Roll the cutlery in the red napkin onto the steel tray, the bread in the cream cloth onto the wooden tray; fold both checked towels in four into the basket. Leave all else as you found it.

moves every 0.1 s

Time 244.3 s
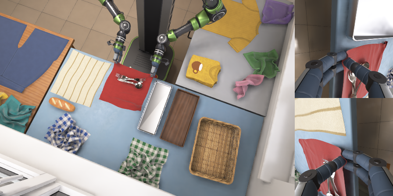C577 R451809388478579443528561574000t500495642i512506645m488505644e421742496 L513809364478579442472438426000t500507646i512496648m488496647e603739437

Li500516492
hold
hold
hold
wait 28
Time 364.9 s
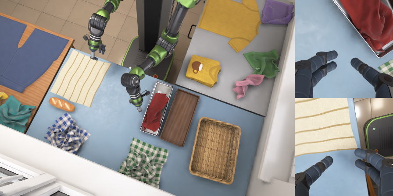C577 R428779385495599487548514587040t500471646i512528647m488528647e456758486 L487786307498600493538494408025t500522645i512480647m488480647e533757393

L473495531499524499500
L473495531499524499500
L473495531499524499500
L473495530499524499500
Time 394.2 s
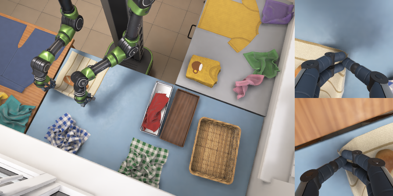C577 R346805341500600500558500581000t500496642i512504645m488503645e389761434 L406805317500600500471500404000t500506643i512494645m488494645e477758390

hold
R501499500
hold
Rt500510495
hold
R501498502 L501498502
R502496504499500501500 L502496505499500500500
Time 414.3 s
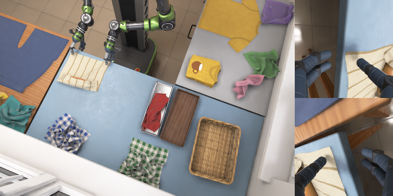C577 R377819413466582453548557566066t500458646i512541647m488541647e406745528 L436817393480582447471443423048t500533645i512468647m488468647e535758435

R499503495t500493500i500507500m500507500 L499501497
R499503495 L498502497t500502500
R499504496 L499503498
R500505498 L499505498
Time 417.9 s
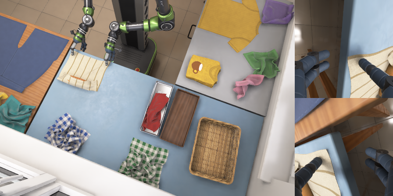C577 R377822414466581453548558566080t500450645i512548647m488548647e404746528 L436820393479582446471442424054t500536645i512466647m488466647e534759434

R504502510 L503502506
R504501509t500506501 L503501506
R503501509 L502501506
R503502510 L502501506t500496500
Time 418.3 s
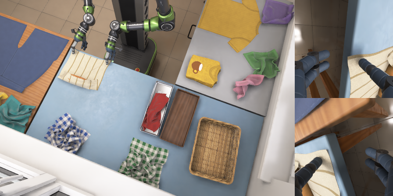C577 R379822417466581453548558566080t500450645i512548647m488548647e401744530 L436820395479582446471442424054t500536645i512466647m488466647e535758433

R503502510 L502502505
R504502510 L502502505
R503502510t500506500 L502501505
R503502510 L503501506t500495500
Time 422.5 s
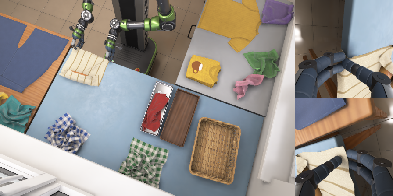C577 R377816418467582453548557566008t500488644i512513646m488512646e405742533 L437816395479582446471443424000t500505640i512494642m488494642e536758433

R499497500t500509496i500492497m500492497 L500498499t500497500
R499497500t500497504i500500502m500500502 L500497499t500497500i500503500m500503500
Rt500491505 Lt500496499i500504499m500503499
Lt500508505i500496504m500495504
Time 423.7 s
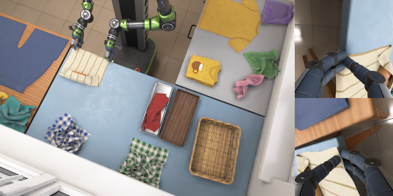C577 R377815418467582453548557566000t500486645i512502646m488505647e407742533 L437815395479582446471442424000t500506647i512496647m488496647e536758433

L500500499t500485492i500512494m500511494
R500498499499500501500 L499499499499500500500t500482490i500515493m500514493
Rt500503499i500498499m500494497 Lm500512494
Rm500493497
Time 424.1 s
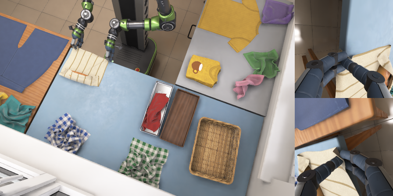C577 R377815418466582453548558566000t500490644i512502646m488505647e406742533 L437815395480581446471442424000t500503645i512498647m488498646e536758433

hold
hold
L499501500499500501500
L499502500498500501500t500490494i500510495m500508496
L499503501497500502500t500502499i500498498m500497499
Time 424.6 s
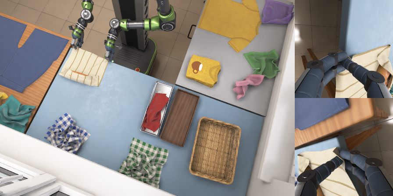C577 R377815418466581453547558566000t500490644i512502646m488504647e406742533 L437815395479581445471441424000t500503644i512498647m488498646e536758433

L498503501496500502500t500505501i500496500m500495501
L498503501496500502500t500513501i500486500m500487501
L498503501496500502500t500506501i500494501m500494501
L498503501496500502500t500513500i500488500m500489500
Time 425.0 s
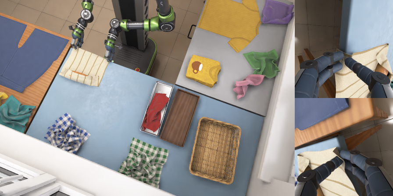C577 R377815418466581453547558566000t500490644i512502646m488504647e406742533 L436816396478578442473437427006t500512645i512489646m488489647e535758432

L499503501496500502500t500504500i500496500m500496500
L499503501496500502500t500509500i500491500m500491500
L499503501495500501500t500503500i500496500m500495500
L499503501495500502500t500507500i500492500m500492500
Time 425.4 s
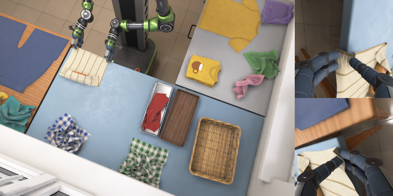C577 R377815418466581453547558566000t500490644i512502646m488504647e406742533 L435817396476575438474433430021t500520645i512482647m488482647e534759432

L499504501495500502500t500504500i500496500m500496500
L500504501495500502500t500507500i500493500m500493500
L499504501495500502500t500504500i500496500m500496500
L499504501495500502500t500506500i500493500m500493500
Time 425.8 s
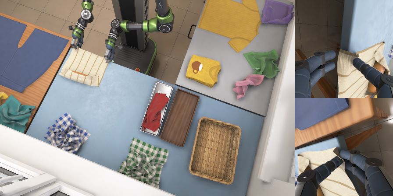C577 R377815418466581453547558566000t500490644i512502646m488504647e406742533 L435818396475571434475430433031t500525645i512477647m488477647e532759431

L499504501495500502500
hold
Li500499500
hold
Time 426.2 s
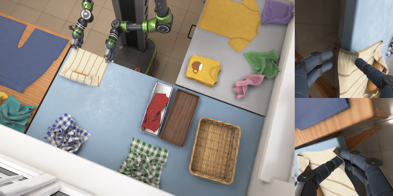C577 R377815418466581453547558566000t500490644i512502646m488504647e406742533 L435819396473567431477426437042t500530645i512471647m488471647e531759431

hold
L501500500501500499500
L502501501502500499500t500499500i500501500m500501500
L502501501503500498500t500499500
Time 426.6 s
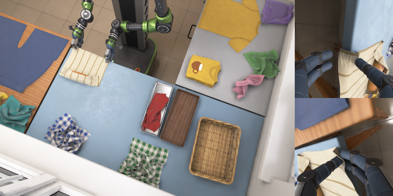C577 R377815418466581453547558566000t500490644i512502646m488504647e406742533 L435819397474568432476427436041t500530645i512471647m488471647e531759430

L503501501503500498500t500500501
L502501501503500498500t500501500
L503501501503500499500t500499500
L502501501504500499500t500499500
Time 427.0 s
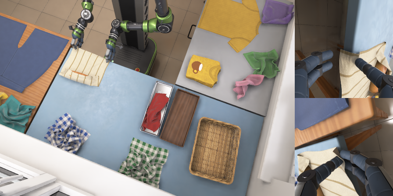C577 R377815418466581453547558566000t500490644i512502646m488504647e406742533 L436819397475570433475429434041t500530646i512472647m488472647e532759430

L502501501504500499500
hold
hold
hold
hold
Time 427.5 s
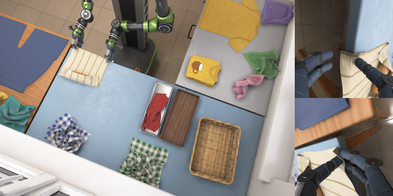C577 R377815418466581453547558566000t500490644i512502646m488504647e406742533 L436820397476573436474431432040t500529646i512472647m488472647e533759431

L501501498t500503499i500498500m500498500
L501501496t500505499i500496500m500496500
L500501495t500506499
L500500495t500504500i500496500m500496500
L499500495i500496500m500497500
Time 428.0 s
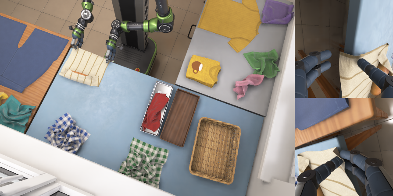C577 R377815418466581453547558566000t500490644i512502646m488504647e406742533 L436820396476573436474432432049t500535645i512468647m488468647e533759431

L499500494i500497500
L498500492
L497499490m500499500
L496499489
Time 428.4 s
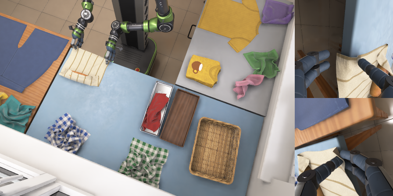C577 R377815418466581453547558566000t500490644i512502646m488504647e406742533 L436820394476573436474432432052t500535645i512466647m488466647e533759432

L496499489
L496499489
L496499489
L498498492
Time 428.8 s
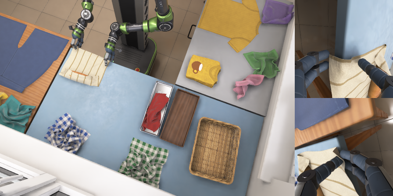C577 R377815418466581453547558566000t500490644i512502646m488504647e406742533 L434820391476573436474432432052t500535645i512466647m488466647e532759434

L499497496
L500495500
L500495502
L501494504
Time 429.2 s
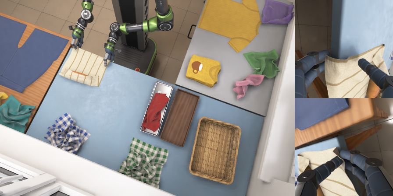C577 R377815418466581453547558566000t500490644i512502646m488504647e406742533 L434818390476573436474432432052t500535645i512466647m488466647e533759434

L502494505
L503494505
L503494506i500501500
L503494506t500495500i500504500m500504500
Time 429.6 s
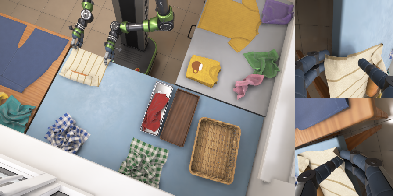C577 R377815418466581453547558566000t500490644i512502646m488504647e406742533 L435817391476573436474432432052t500535645i512466647m488466647e534759433

L502494505t500497500i500503500m500503500
L502494504t500495500i500504500m500504500
L502494504t500498500i500503500m500503500
L501494503t500497500
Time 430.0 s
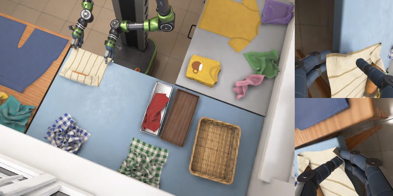C577 R377815418466581453547558566000t500490644i512502646m488504647e406742533 L435815393476573436474431432045t500531645i512469647m488469647e535758432

Lt500492499i500507499m500507499
L500496500t500498500i500502500m500502500
L500496499t500494499i500506499m500506499
L500496499t500500501i500501500m500501500
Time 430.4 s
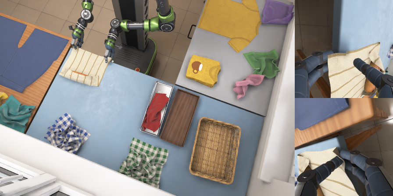C577 R377815418466581453547558566000t500490644i512502646m488504647e406742533 L436813394476573436474431432036t500526645i512473646m488473646e535758432

L500496499t500494499i500505499m500505499
Lt500501501i500499501m500499501
Li500500501m500500501
hold
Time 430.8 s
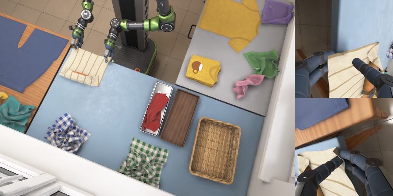C577 R377815418466581453547558566000t500490644i512502646m488504647e406742533 L436812393476573436474432432033t500525646i512475647m488475647e535758432

hold
L500500500t500497499i500502499m500502499
R500498499 L500501501t500492498i500506499m500506499
R500497499 Lt500498499i500502499m500502499
L500501502t500494498i500506499m500506499
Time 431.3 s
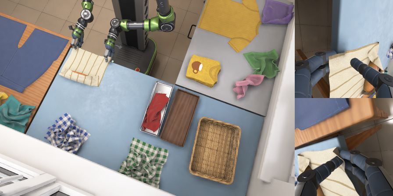C577 R377815418466581453547558566000t500490644i512502646m488504647e406741533 L436812394476573436474431432026t500521644i512478646m488478646e535758432

R500497499 L501500502t500499501i500502500m500502500
R500497499 L501500502i500503501m500503501
R500497500 L501500502t500499502i500503501m500503501
R500497500 Lt500497501i500504501m500504501
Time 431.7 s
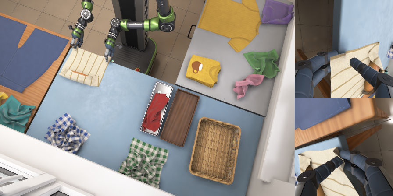C577 R377814418466581453547558566000t500490644i512502646m488502646e406741534 L436812394476573436474431432020t500519645i512482647m488482647e535758432

R500497500t500503499i500497499 L500501502t500496500i500505500m500505500
Rt500504498m500495498 L500501502t500495500i500505500m500505500
R501497501t500505498i500496498 L500501502t500495500i500506500m500506500
Rt500506498i500495498m500494498 L501500502t500496499i500503499m500503499
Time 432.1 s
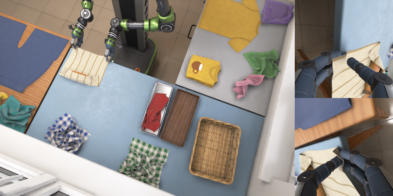C577 R377813418466581453548558566000t500490644i512502646m488501646e406741534 L436813395476573436474431432011t500514646i512487647m488486647e535758431

R501497501t500507497m500494497 L501500502t500489496i500509497m500509497
Ri500494497m500493497 L501500502t500495500i500505500m500505500
hold
Lt500500502i500502501m500502501
Rt500507497 Lt500497501i500504500m500504500
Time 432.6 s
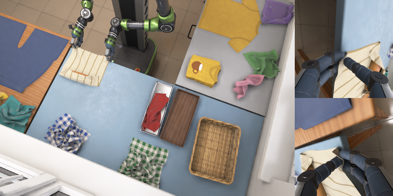C577 R377813419466581453547558566000t500490644i512501646m488501646e405741534 L436813395476573436474432432000t500508645i512493647m488492647e535758431

R500499500 Lt500496500i500505500m500505500
R499496498 L499496498502500499500t500495500i500505500m500505500
R498492496 L499492496503500498500t500494500i500505500m500506500
R497489493 L498489493504500498500t500491496i500507497m500507497
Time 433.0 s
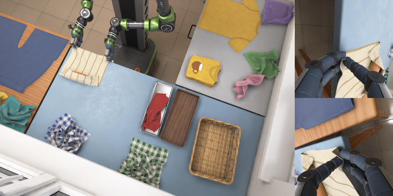C577 R377812418466581453547558566000t500490644i512501646m488501646e406741534 L436812395476574437474433431000t500506647i512495648m488495648e535758431

R496488492 L498488493505500498500t500482490i500514493m500514493
R496488492 L498487492505500498500t500475485i500520489m500520489
R496489493 L498487493505500498500
R498491495 L499490494
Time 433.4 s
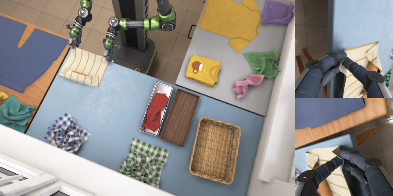C577 R375808416466581453548558566000t500490644i512501646m488501646e409741534 L435808393478578442472438427000t500504646i512497647m488497647e536758433

hold
Lt500478487
R500499499
Li500518491
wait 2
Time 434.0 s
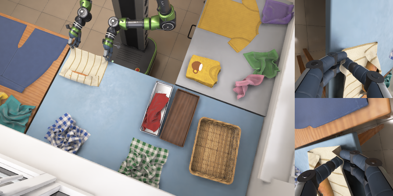C577 R375807415466581453547558566000t500490644i512501646m488501646e410742533 L435807392479579442472438426000t500504646i512497647m488497647e536758434

R499498499500500499500 L500498499
R499495498499500498500 L499496498501500500500
R498491496499499497500 L499491496
R497487494498498495500 L498486494502500500500
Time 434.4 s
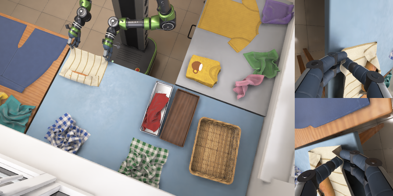C577 R375806414467582452548558566000t500490644i512501646m488501646e412741533 L435806392479579443472439426000t500503646i512497647m488497647e536758434

R496482492498498494500 L497481491502500499500
R495478490497497492500 L496477490503500499500
R495476488497497493500 L496476488503500499500
R493475486496498493500 L495477487503500500500
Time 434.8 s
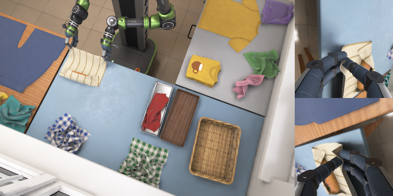C577 R374800412475583450551555566000t500490644i512501646m488501646e423742530 L434800389479581445471441424000t500503646i512497647m488497647e536758436

R493475484498498495500 L495477485503500500500
R492476482500499495500 L494478483504499499500
R493478480502499496500 L493478481504499499500
R493479479503499497500 L492479479505499499500
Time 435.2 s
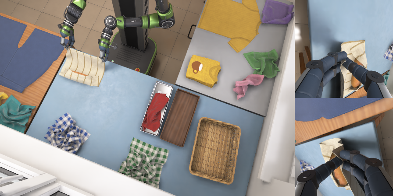C577 R371793406480584449553553566000t500490644i512501646m488501646e427745524 L432793384480583448471445422000t500503645i512497647m488497647e533759439

R493480478504499498500 L492479478505499499500
R493479477505499498500 L491479477505499499500
R492480477506499498500 L491480477505498499500m500518491
R492481476506500497500 L491481476506498499500
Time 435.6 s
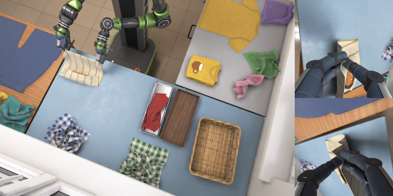C577 R369787399482586453554548569000t500490644i512501646m488501646e423750517 L429787377482586453472450418000t500503646i512497647m488497647e526760440

R491483475507500497500 L491484475507498498500
R490486473508500497500 L491486473508498498500
R489489472509500497500 L490489471509498498500
R489492471509500497500 L489491470509498497500
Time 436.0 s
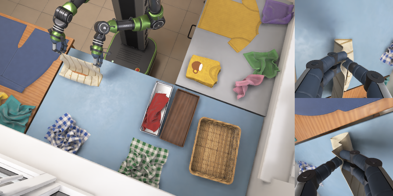C577 R366782391485591460555541572000t500490644i512501646m488501646e417757504 L426782369485590460473457414000t500504646i512497647m488497647e516762439

R489493470509500496500 L489492470509498497500
R489492470509500496500 L489492470509498497500
R489493470510500496500 L490493470510498497500
R490494470510500497500 L490495470510498497500
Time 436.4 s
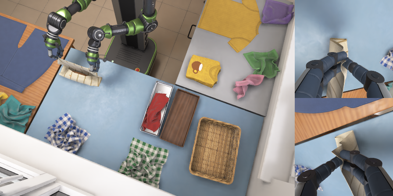C577 R363781383489594468557532576000t500490644i512501646m488501646e410761488 L423780361488594468473466410000t500503646i512497647m488497647e504762433

R490498471510500497500 L490498471510498497500
R490501472510500496500 L490502472510498497500
R490505473509501496500 L490505473510497497500
R490507473509501496500 L490508473509497497500
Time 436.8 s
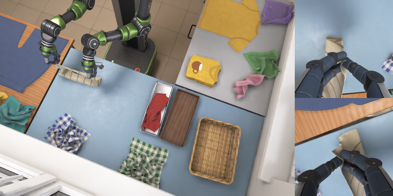C577 R359781373493598480558520579000t500490644i512501646m488501646e404762472 L419781350493598480474479406000t500503645i512497647m488497647e493761425

R491509474509501497500 L491509473509497497500
R491510474509501497500 L491510473509498497500
R491511474510501497500 L491511474510498497500
R491513475510501496500 L492513475510498497500
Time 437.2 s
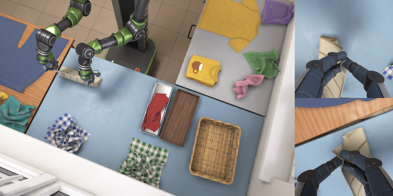C577 R356784365496599490560510580000t500490644i512501646m488501646e399761459 L416784342497599490477490403000t500503645i512497647m488497647e485758417

R491515475510501496500 L492516476510498497500
R492518477510501496500 L492519477510497497500
R492521478509501497500 L492521478509497497500
R493523480509501497500 L493523479509497497500
